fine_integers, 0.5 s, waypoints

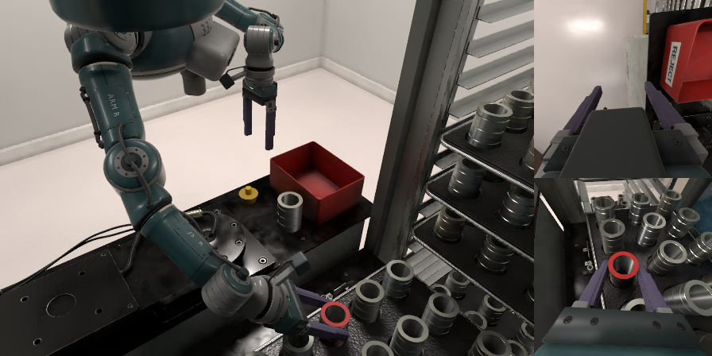R 450 -398 66, 70 33 -63, 43 -90 0, 50. L 242 12 153, 0 -11 -99, 70 -71 7, 80. Camera 405 -831 701, -13 78 -62, 99 17 0
45015,-39786,6579,-26116,-5863,-12490,4976,24152,1205,15297,28140,11575,-647,8000

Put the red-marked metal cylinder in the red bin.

45029,-39887,8578,-26115,-5882,-12466,3909,24158,1206,15287,28138,11579,-639,8000
